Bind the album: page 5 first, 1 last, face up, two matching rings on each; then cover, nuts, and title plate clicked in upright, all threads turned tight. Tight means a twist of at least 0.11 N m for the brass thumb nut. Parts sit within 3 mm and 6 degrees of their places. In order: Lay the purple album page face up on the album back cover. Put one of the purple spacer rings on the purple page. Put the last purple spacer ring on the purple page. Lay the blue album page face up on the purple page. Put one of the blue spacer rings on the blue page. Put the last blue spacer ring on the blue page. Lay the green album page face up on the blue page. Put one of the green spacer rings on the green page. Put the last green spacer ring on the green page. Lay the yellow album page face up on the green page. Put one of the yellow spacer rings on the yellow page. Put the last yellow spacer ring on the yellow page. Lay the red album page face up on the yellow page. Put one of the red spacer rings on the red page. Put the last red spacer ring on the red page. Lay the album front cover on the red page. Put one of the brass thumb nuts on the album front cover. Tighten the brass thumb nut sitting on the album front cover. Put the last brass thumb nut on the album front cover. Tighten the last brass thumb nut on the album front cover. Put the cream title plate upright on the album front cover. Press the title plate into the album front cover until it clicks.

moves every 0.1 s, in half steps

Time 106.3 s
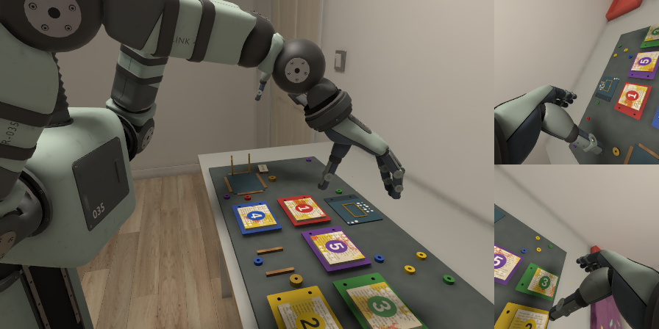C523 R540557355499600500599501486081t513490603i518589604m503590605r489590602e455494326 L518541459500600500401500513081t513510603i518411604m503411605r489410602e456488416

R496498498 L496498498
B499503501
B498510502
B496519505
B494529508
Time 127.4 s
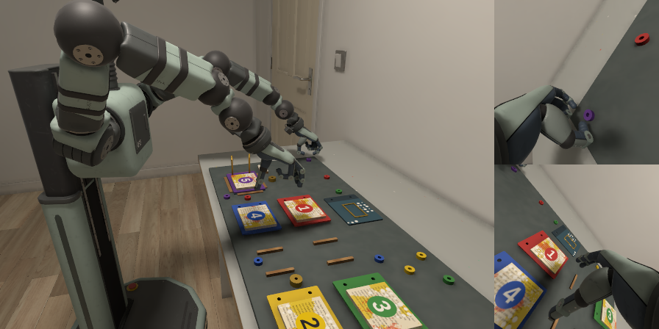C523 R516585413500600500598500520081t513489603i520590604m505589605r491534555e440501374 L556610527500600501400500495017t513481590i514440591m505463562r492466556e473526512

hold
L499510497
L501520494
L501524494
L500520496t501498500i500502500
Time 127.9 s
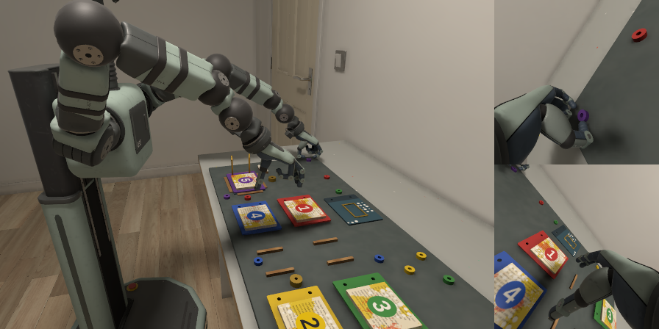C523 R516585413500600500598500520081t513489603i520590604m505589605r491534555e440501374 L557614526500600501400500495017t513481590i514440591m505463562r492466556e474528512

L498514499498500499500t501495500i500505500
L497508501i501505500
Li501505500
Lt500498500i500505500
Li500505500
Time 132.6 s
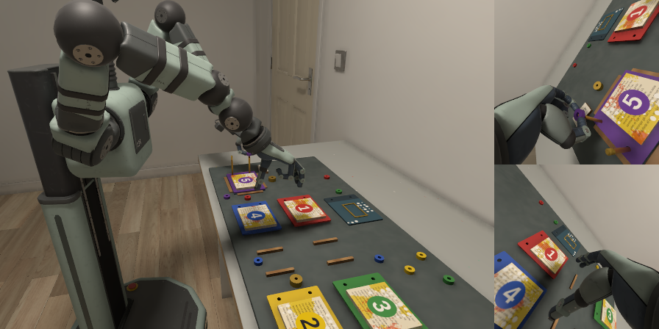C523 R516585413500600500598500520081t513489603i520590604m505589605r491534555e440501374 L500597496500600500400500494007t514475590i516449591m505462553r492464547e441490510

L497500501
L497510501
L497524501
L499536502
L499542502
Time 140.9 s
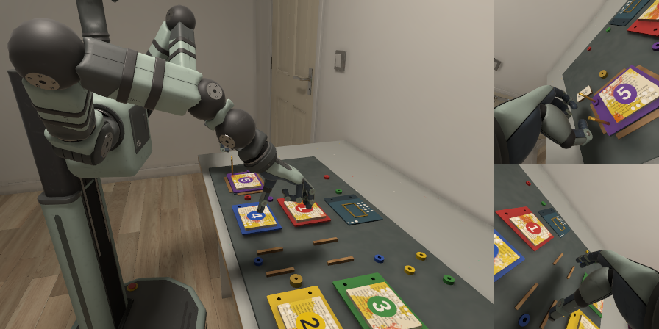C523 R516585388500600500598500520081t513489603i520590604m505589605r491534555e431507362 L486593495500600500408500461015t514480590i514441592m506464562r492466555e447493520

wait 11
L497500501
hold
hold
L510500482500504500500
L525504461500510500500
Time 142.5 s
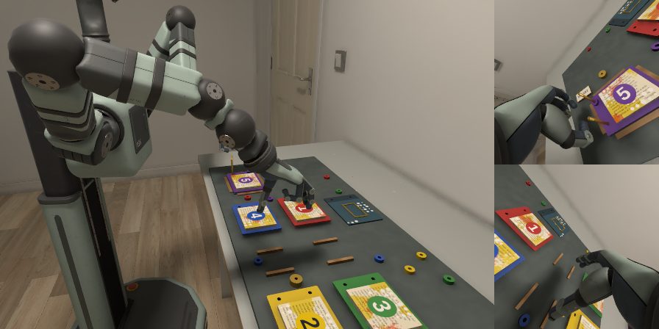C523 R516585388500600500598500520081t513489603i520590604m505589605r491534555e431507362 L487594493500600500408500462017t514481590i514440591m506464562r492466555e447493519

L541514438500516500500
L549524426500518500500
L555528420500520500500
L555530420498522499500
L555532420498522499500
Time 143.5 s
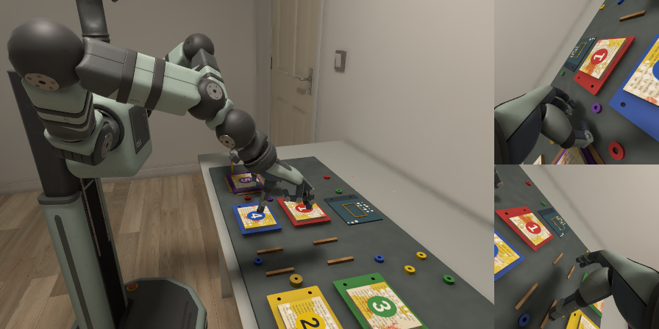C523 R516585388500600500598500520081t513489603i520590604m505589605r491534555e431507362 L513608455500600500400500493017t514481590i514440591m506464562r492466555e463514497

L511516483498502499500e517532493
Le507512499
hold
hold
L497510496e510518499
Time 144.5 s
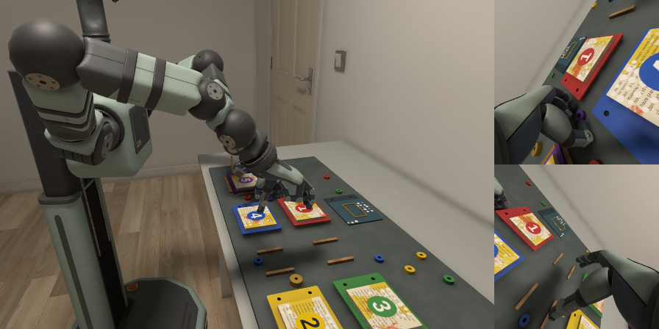C523 R516585388500600500598500520081t513489603i520590604m505589605r491534555e431507362 L515616451500600500400500494014t514479591i514442592m506464562r492466555e469524497

Li500505500
L499500502i501505500
Lt500499500i501505500
Lt500498500i501505500
Lt500501500i500501500
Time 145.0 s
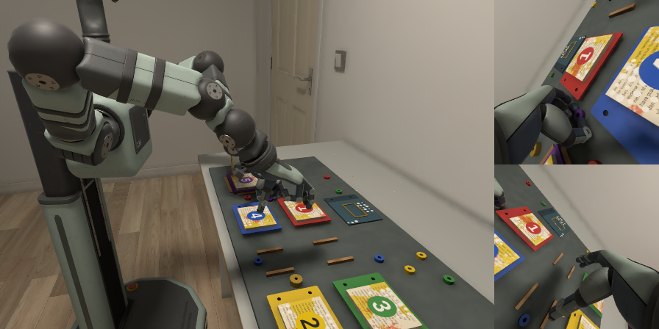C523 R516585388500600500598500520081t513489603i520590604m505589605r491534555e431507362 L515616451500600500400500494007t515476591i515448592m506464562r492466555e469525497

Lt500499499i500502499r500500499
Lt500496498i500504498m500500498r500500498
Lt501494497i501505497m500500497r500500497
L496496503
L493486508t500494498i501507497m500500497r500500498
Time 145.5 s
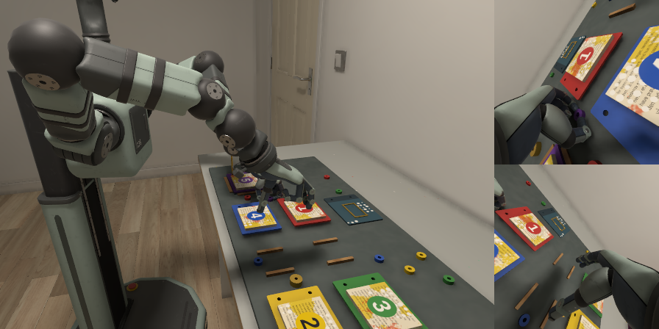C523 R516585388500600500598500520081t513489603i520590604m505589605r491534555e431507362 L515616451500600500400500494006t515475590i515449591m506464560r492466553e469525497

L489472517r500500498
L482456529500496500500t500494498m500500497r500500498
L473446542500490500500r500500498
L461444559500484500500
L451450574500480500500m500500498r500500498
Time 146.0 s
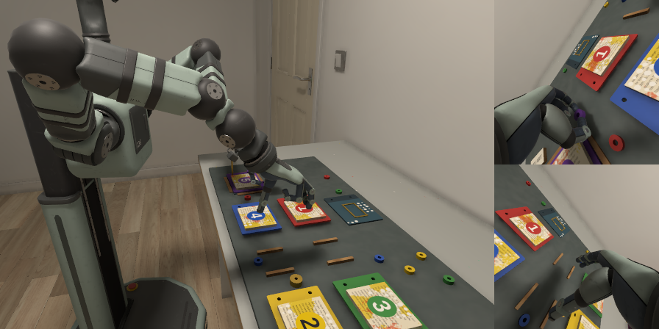C523 R516585388500600500598500520081t513489603i520590604m505589605r491534555e431507362 L509605460500600500401500488006t515475590i515449592m506464556r492466550e466515504

L444460581500478500500
L443468585502478501500
L444470586502478501500m500499498r500499499
L444472586500478500500e465454540
L447474581500480500500e460456535
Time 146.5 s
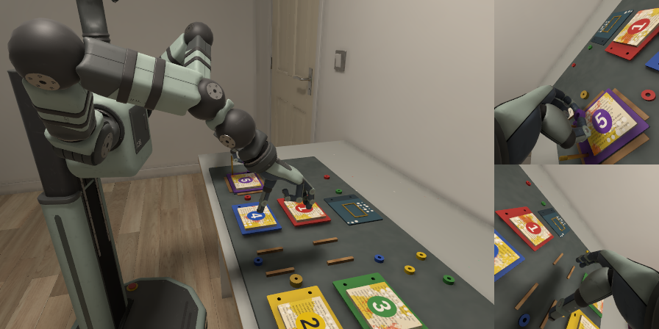C523 R516585388500600500598500520081t513489603i520590604m505589605r491534555e431507362 L495597481500600499405500469006t515475590i515449592m506463553r492465548e459503517

L450478575502482501500e466466538
L459486559r500499499e477482538
L471494546500496500500
L485498524
hold
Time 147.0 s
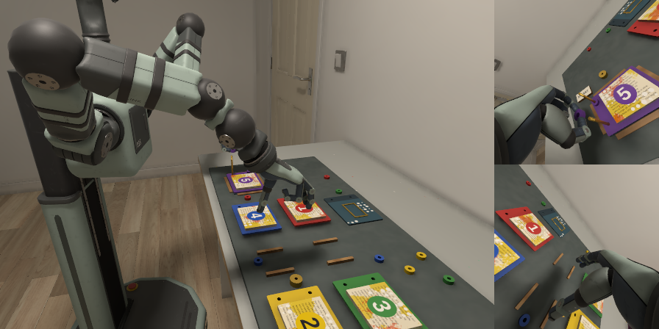C523 R516585389500600500598500520081t513489603i520590604m505589605r491534555e431507362 L486594495500600499408500461007t515475590i515449592m506463553r492464547e453498526

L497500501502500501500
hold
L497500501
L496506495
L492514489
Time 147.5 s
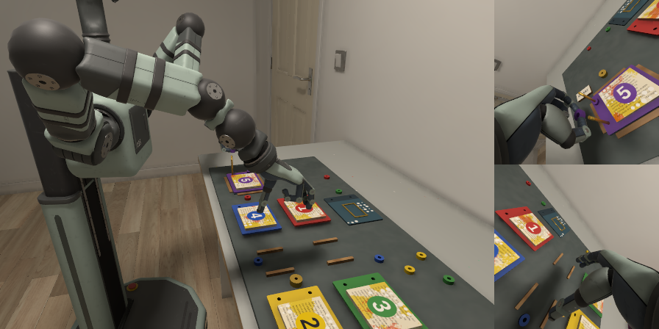C523 R516585388500600500598500520081t513489603i520590604m505589605r491534555e431507362 L486594494500600500408500461007t515475590i515449592m506463553r492464547e453498524

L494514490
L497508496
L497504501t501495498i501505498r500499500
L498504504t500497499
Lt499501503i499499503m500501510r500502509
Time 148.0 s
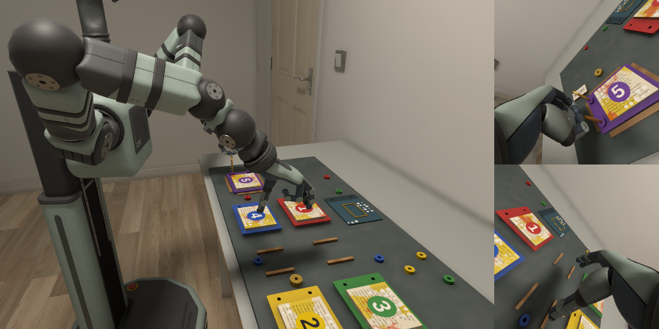C523 R516585388500600500598500520081t513489603i520590604m505589605r491534555e431507362 L485597493500600500408500461000t515468588i516456589m506463553r492464547e455499522

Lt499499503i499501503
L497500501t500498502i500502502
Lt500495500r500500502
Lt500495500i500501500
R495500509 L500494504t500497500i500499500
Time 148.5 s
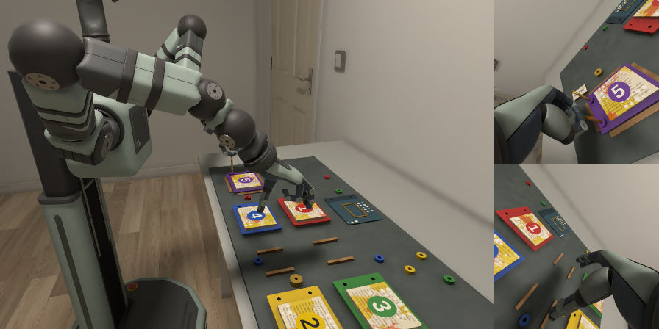C523 R516585388500600500598500520081t513489603i520590604m505589605r491534555e431507362 L485597493500600500408500461000t514466591i516456592m506464563r492466556e455499521

R487504527 L502478513500502500500t500503500i499495500
R479514552500498500500 L510466533500504500500t500511500i499488499
R470526572 L520470563500506500500t499515500i498485499
R466538584 L531480590500508500500t500513501
R463546589500498500500 L539488601498508499500
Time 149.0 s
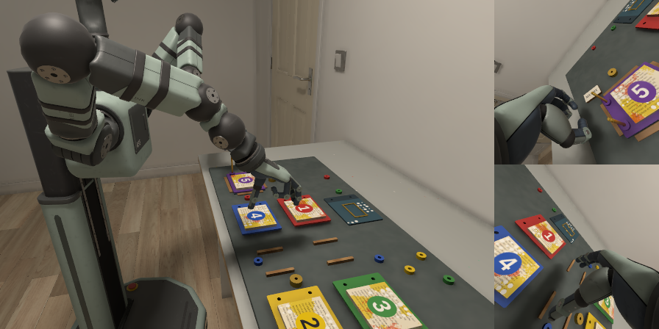C523 R511591402500600500598500521081t513489603i520590604m505589605r491534555e435505365 L490591504500600500406500465013t514479591i514441591m506464563r492466556e450498538

R464548587501496498500 L539490603498508499500t500503499e470538627
R465548581 L539488603501508498500e461546622
R470544572 L537486604503508499500e453550611
R474538556500498500500 L537488604503508499500
R482528538 L538488602500510500500
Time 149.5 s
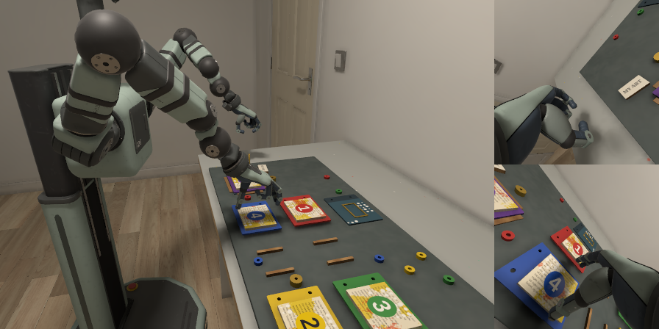C523 R503602421501600500597499523081t513489603i520590604m505589605r491534555e447504376 L500588531500600500404500471017t514481590i514440591m506464563r492466556e439509569

R490516518 L539488601500510500500
L538488598501508498500
L535488594501508498500
L532490583502508501500
L524492565502506501500
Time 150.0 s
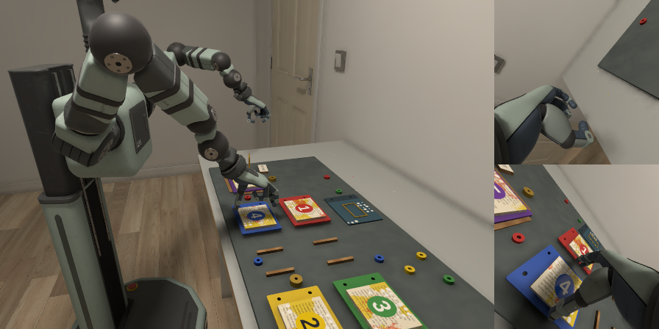C523 R502605424501600500597499523081t513489603i520590604m505589605r491534555e450505378 L510586556500600499402500479017t514481590i514440591m506464563r492466556e428521583

L516494545501504498500
L506494522501502498500
hold
hold
L499498497
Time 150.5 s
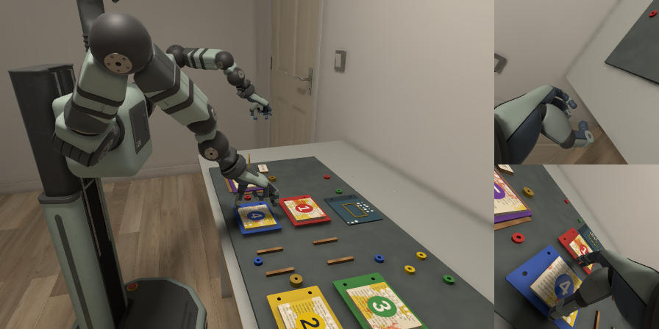C523 R502605424501600500597499523081t513489603i520590604m505589605r491534555e450505378 L512585563500600500402500481017t514481590i514440591m506464563r492466556e427523584

hold
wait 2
R499498497
L496498498
hold
hold
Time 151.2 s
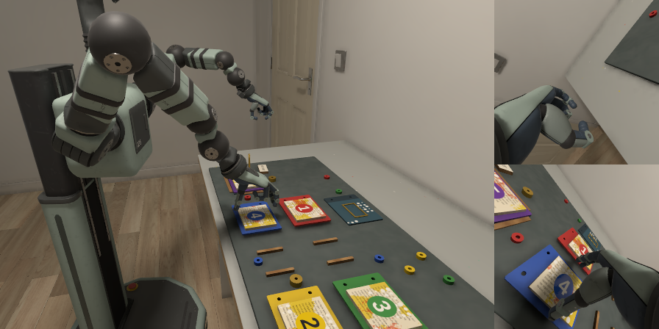C523 R502604424501600500597499523081t513489603i520590604m505589605r491534555e449505378 L513585563500600500402500481017t514481590i514440591m506464563r492466556e427523584

R497512496
R497526496
R499530497500502500500
R498526499t500501500i500494501m500498500
R498516499t500505501i500491501m500495500
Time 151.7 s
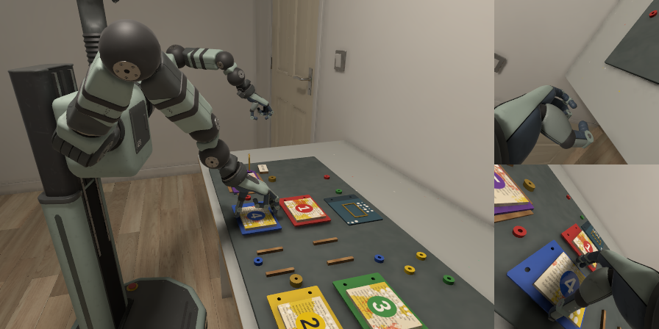C523 R502610423500600500597500522081t513490603i520588604m505589605r491534555e453508379 L513585563500600500402500481017t514481590i514440591m506464563r492466556e427523584

R498508499t500504501i500492501m500495500
Rt500506501i500498501m500495500
Rt500503500m500495500
Rm500494500
Rt500506501i499496500m500498500
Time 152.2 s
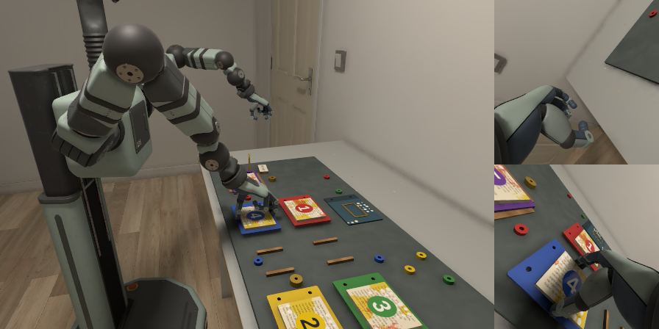C523 R502611423501600500597499522078t513493604i520583606m505583605r491534555e454509379 L513585563500600500402500481017t514481590i514440591m506464563r492466556e427523584

Rt500514503i499493501m500495501r500500498
Rt500522503i499490501m500492501
Rt500523502i500490501m500490500r500500498
Ri500489501r500500498
R498498499r500500498
R498488508r500500498
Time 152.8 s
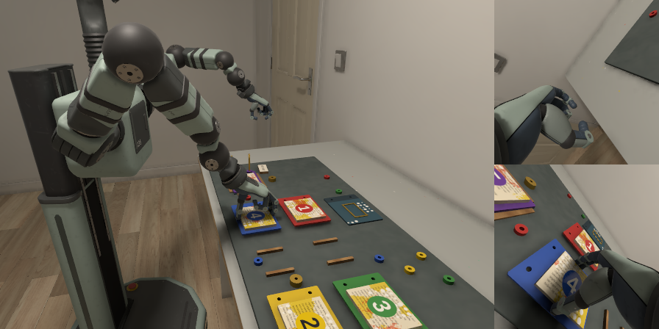C523 R502611423500600500597500522075t513495604i520582605m505583605r491534552e454509379 L513585563500600500402500481017t514481590i514440591m506464563r492466556e427523584

R495474522r500500498
R493458546
R490450569r500501498
R486452588e501460582
R487458600
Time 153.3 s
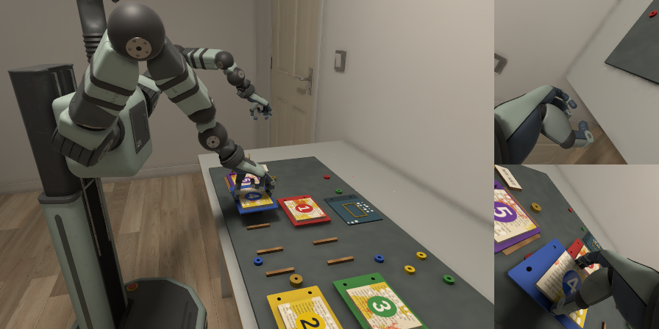C523 R501601437501600500597499522075t512495604i520582605m505583605r491535549e453500392 L512585563500600500402500481017t514481590i514440591m506464563r492466556e427523584

R487460604r500501498
R486460606
R486462602
R488466594
R488478576
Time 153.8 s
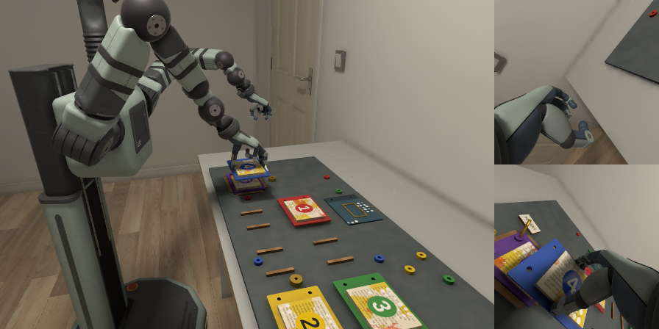C523 R498592464501600500598499522075t512495604i520582605m505583605r491536547e450493416 L512585563500600500402500481017t514481590i514440591m506464563r492466556e427523584

R493486555
R495494529
hold
hold
hold
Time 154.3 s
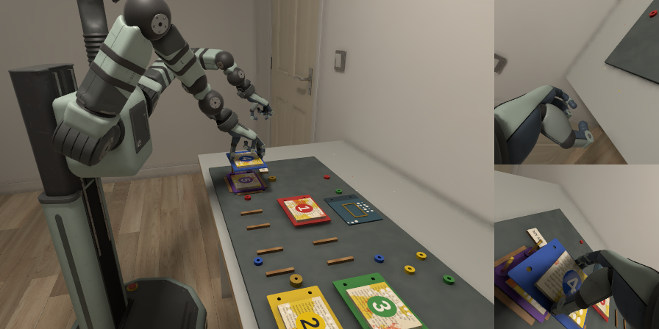C523 R497590472501600500598499522075t512495604i520582605m505583605r491536547e449493422 L513585563500600500402500481017t514481590i514440591m506464563r492466556e427523584

hold
R494502515
R490506531498500499500
R489510533496500498500
R492510523496500498500
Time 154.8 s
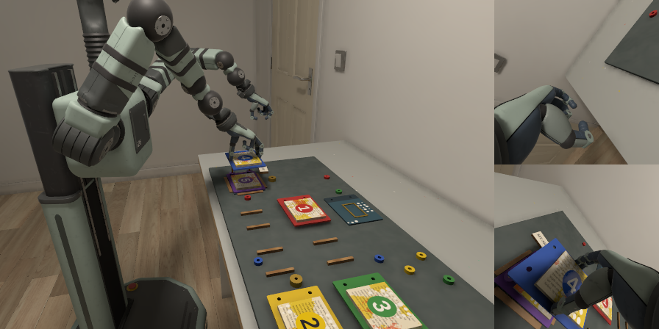C523 R496591477501600499597499522075t512495604i520582605m505583605r491536547e449494428 L513585563500600500402500481017t514481590i514440591m506464563r492466556e427523584

R494506511
Rt501521501
hold
hold
R500500500
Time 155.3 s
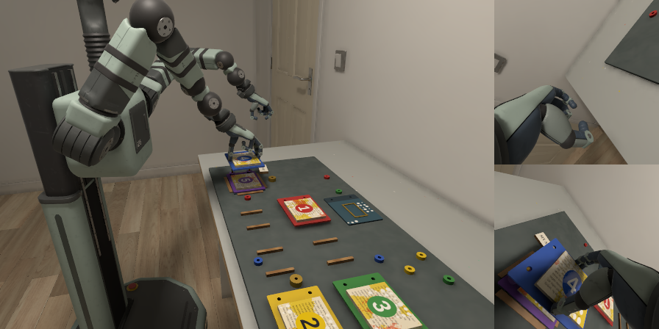C523 R495592478502600498597499522075t512495604i520582605m505583605r491536547e449495430 L513585563500600500402500481017t514481590i514440591m506464563r492466556e427523584

R502500501
R503502499
R499504497
R499504497
R499504497
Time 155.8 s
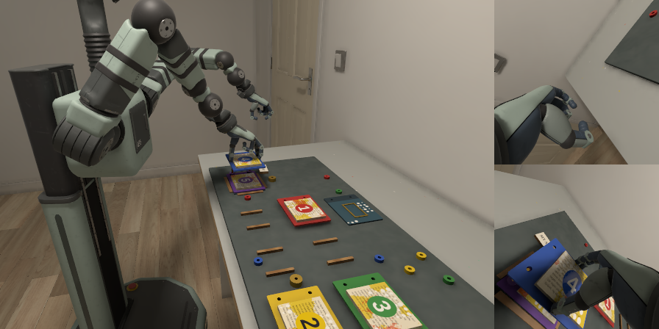C523 R496593479502600498597499522075t512495604i520582605m505583605r491536547e449495431 L513585563500600500402500481017t514481590i514440591m506464563r492466556e427523584

R497502496
R496502498
R496504498
R498506499
R499504497
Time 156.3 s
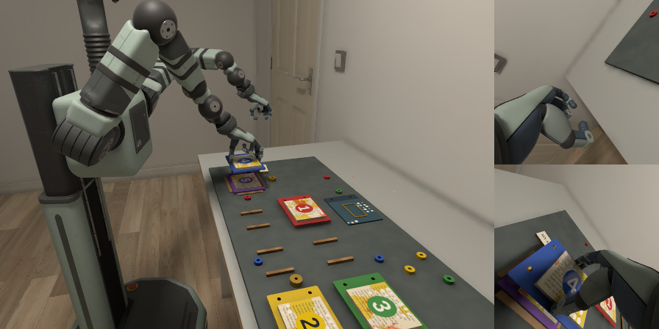C523 R496595478502600498597499522075t512495604i520582605m505583605r491536547e450496431 L513585563500600500402500481017t514481590i514440591m506464563r492466556e427523584

hold
hold
Rt502521502
hold
R496500498
R496504498501502498500
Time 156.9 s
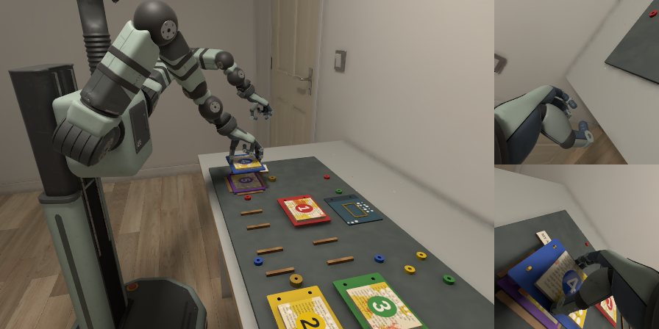C523 R496595478502600498597499522075t513495604i520582605m505582605r491536547e450496431 L513585563500600500402500481017t514481590i514440591m506464563r492466556e427523584

R496506498
R498504499
R499504497
R499504497
R497506496
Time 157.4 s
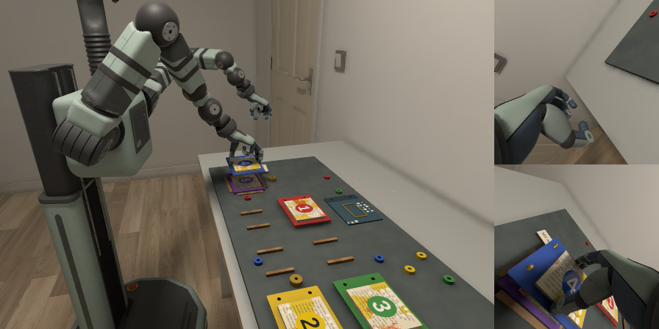C523 R496597478502600498598498522075t513495604i520582605m505582605r491536547e451497432 L513585563500600500402500481017t514481590i514440591m506464563r492466556e427523584

R496504498
R496504498
R498504499
R498504499t500521502
hold
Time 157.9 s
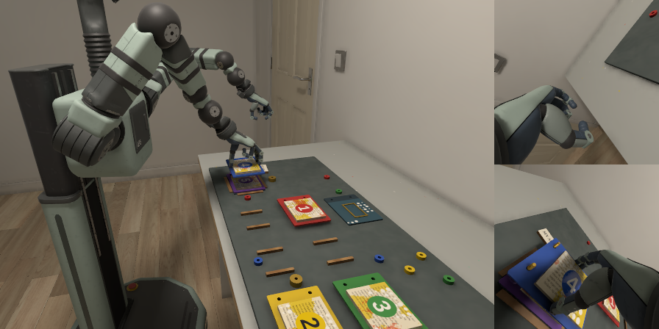C523 R496598478502600498598498522075t513495604i520582605m505582605r491536547e451498433 L513585563500600500402500481017t514481590i514440591m506464563r492466556e427523584

hold
hold
R499508497
R499518497
R499530497
R498536499
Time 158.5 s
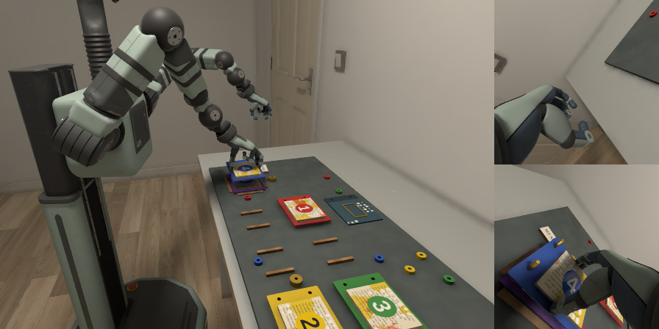C523 R496602478502600498598498522075t513495604i520582605m505582605r491536547e453500435 L512585563500600500402500481017t514481590i514440591m506464563r492466556e427523584

R498534499
R499528497500498500500t500516502i499492501m500493500
R497518496t500505501i500497500m500498500
R497510496t501500500i500501500m500501500
Rt500499500
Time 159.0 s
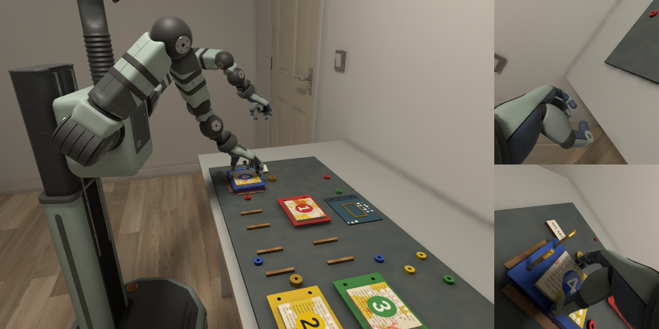C523 R496609478502600498597498523077t513493604i520583605m505583605r491536547e456504437 L513585563500600500402500481017t514481590i514440591m506464563r492466556e427523584

Ri500501500m500501500
Rt500499500i500501500m500501500
Rt500498499i500503500m500503500
R498490499t500497499i500505499m500506500r500499502
R498480499m500505500r500499504
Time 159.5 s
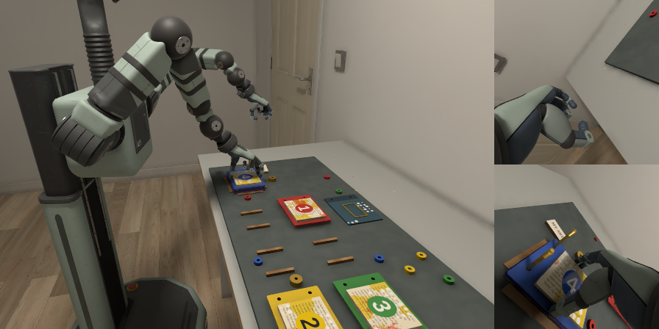C523 R496608478502600498597498522081t513491603i521587605m505587605r491535548e456503437 L513585563500600500402500481017t514481590i514440591m506464563r492466556e427523584

R498470499r500499504e494486485
R496468498r500499505e492486485
R497478496r500499504
Rr500500503
R498498499r500500502
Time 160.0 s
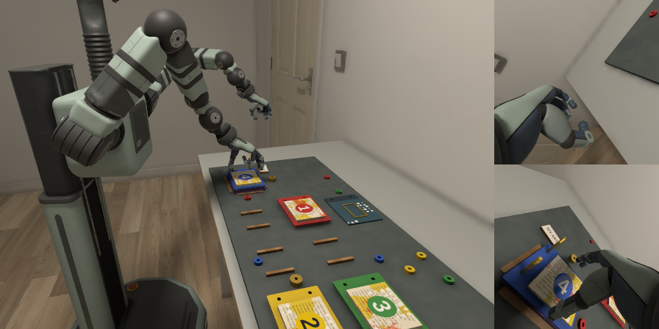C523 R496603478502600498597498522081t513489603i521589604m505590605r491534554e454500434 L512585563500600500402500481017t514481590i514440591m506464563r492466556e427523584

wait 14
Ri499500500m500497500
Ri497500500m499484498
Ri495500500m499460486
Ri494500500m500453466
Ri495500500m500466462
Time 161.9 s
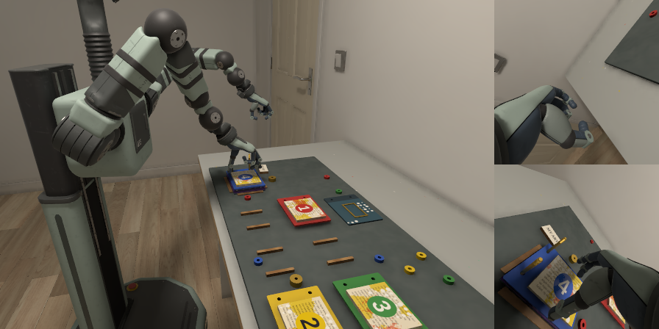C523 R496603478502600498597498522069t513489603i516590604m504550591r491534555e454500434 L513585563500600500402500481017t514481590i514440591m506464563r492466556e427523584

Rm501486472
Ri499499500
hold
Rt500505501
R499496481t500509501i500497501
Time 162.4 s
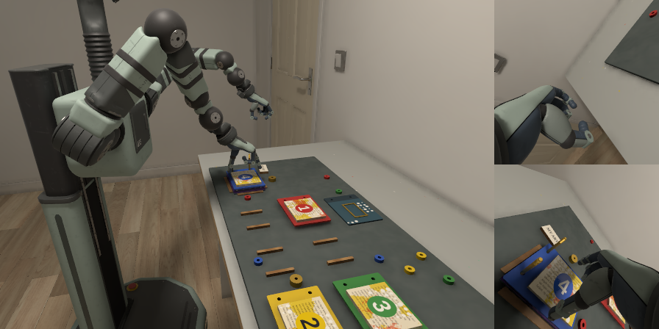C523 R496603478502600498597498522060t513490603i513589604m505536563r491534555e454500434 L513585563500600500402500481017t514481590i514440591m506464563r492466556e427523584

R501494457500498500500t500511497i500493502
R504494429500496500500t500512491i500490498
R506500410500496500500t500511488i500489493
R506504396502494501500t500510489i500490488
R505506394502494501500t500510494i500491489
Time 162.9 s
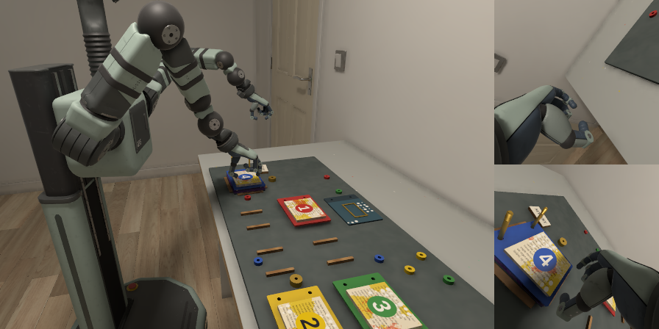C523 R497602460502600498597499526034t513509593i513573598m505536563r491534555e456498418 L513585563500600500402500481017t514481590i514440591m506464563r492466556e427523584

R506506392500494500500t500510497i500491493
R506506392500494500500t501506499i501491497
R506506392500494500500t500503500i500495500e485526369
R505508391500494500500i500496500
R507508390500494500500
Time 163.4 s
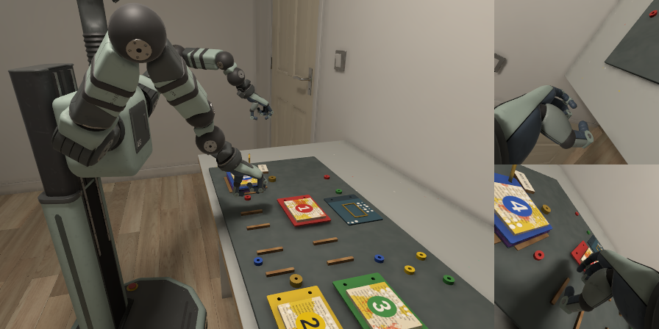C523 R499605432501600499595499531019t514518591i514562592m505536563r491534555e452502385 L513585563500600500402500481017t514481590i514440591m506464563r492466556e427523584

R506508392500494500500i500498500
R506506392500494500500t500499499i500498499
R506506392500494500500t500499500i500499500
R506506392500494500500t501500500i500499500
R506508392499494502500t501504499i501496499m500500498r500500499
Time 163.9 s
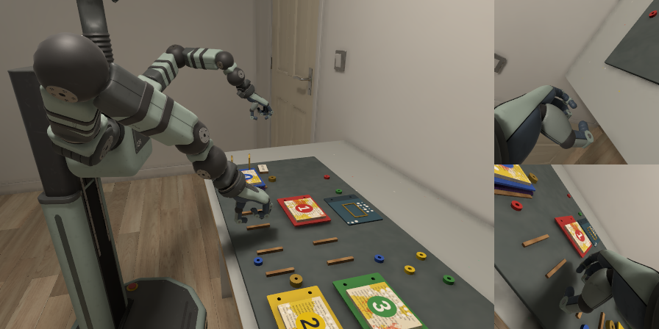C523 R501607404501600500593499536019t514517590i514560591m505536563r491534555e436513359 L512585562500600500402500481017t514481590i514440591m506464563r492466556e427523584

R505510398499494502500t500501500i500501500m500501500r500500501
R506512405500494500500i500501500r500500501
R504514422m500500501e471530473
R501518444e485526481
R501514469e496516491
